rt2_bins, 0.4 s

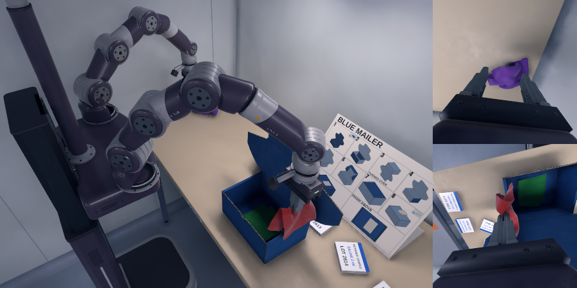R 391 -521 252, 0 0 -100, 0 100 0, 2. L 514 324 146, -1 0 -100, 1 100 0, 70. Base. Camera -64 -870 951, 38 65 -66, 85 -53 -3

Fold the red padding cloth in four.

0 128 128 128 128 128 128 255 128 128 128 128 128 128 66 128 128 128
